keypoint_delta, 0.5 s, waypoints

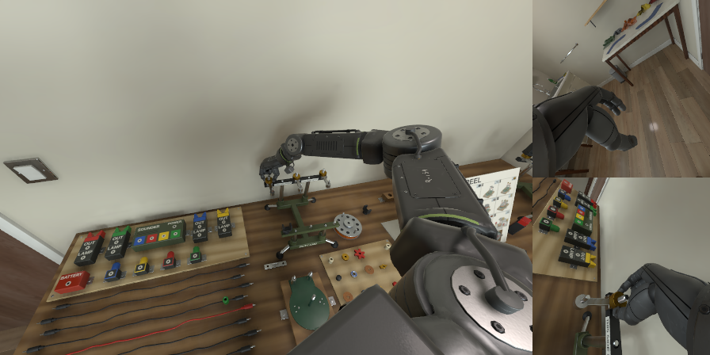R 11 525 545, 1 100 0, -93 1 36, 10, tips 6 24 103, 13 56 105, 6 37 54, -8 33 49, -18 33 44. L -800 433 -71, 0 100 -1, 82 0 57, 44, tips 12 -11 105, 20 -67 105, 6 -68 105, -8 -34 55, -18 -33 50. Base. Head -30 43. Camera 1542, 0 68 73, 100 0 0

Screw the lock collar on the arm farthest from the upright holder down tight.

R501500500488499500513499503t514535482i507463480m500500499r500501498l500501499 L500500500504500502497500497t500500500i500500500m500500500r500500500l500500500 B500500500 E500500
